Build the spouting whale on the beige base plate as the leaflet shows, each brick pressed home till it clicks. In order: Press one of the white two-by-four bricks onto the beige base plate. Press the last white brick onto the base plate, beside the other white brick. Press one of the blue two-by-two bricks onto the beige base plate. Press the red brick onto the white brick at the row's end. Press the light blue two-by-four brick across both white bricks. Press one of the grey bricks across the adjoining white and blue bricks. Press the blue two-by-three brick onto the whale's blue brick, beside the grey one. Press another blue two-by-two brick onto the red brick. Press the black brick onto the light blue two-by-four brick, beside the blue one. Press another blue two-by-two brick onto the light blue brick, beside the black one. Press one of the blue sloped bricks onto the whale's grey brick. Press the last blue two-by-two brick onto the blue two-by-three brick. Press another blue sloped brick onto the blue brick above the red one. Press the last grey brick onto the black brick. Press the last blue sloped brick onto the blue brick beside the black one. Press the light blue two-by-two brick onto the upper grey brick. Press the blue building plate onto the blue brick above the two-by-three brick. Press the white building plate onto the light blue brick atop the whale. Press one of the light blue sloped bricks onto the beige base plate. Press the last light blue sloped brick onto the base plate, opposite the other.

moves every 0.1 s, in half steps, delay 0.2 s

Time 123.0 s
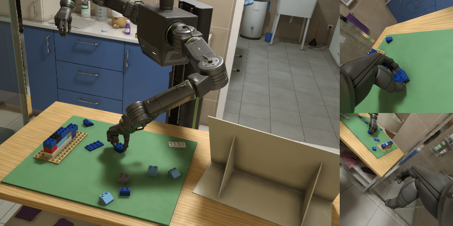C528 R391618648500600500488500401054t513506604i520572606m506572605r492534555l482533550e417591739 L473678511500600500577500436029t512485605i520443606m505443606r492466555l482467550e550604524

L486454506500494500500l501500498
L455444518500486500500t502475493i498513497m499514495r500500498l501500498
L424444527500480500500r500500498e468486488
L399452537500474500500r500500498l500500498
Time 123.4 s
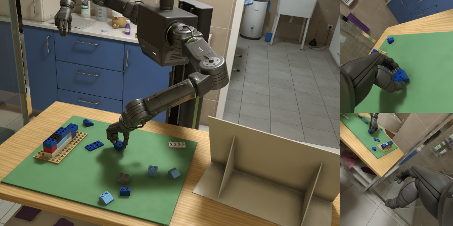C528 R391618648500600500488500401054t513506604i520572606m506572605r492534555l482533550e417591739 L473676511500600500577500437026t513482604i520443605m505444606r492466553l482467548e551604524

L386460539500472500500
L382464544500470500500t501475492i499512496r500500498l500500498
L380466543499470502500
L380468543499470502500
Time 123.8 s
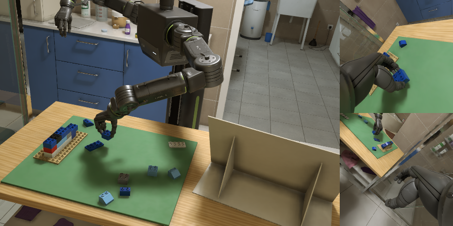C528 R391618648500600500488500401054t513506604i520572606m506572605r492534555l482533550e417591739 L459667516501600500585500447026t513483605i519444606m505444606r492466551l482467546e545602522

L382470544499470502500r500499498l500499499
L390480541499474502500e408484496
L406492536499476502500
L434510525499482502500
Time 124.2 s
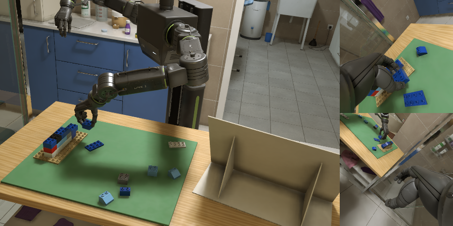C528 R391618648500600500488500401054t513506604i520572606m506572605r492534555l482533550e417591739 L440662522501600500592499462026t512483604i520444605m505444606r492466549l482467544e532601521

L463520515r499499499l500499499
L486520506499494502500
hold
hold
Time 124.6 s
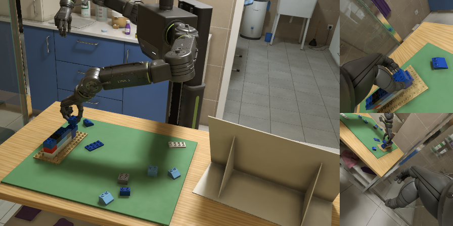C528 R391618648500600500488500401054t513506604i520572606m506572605r492534555l482533550e417591739 L428662527501600500596499471026t512483604i520444605m505444606r492466548l482466544e521599521

hold
hold
L496502503499502502500
L493504505500504504500
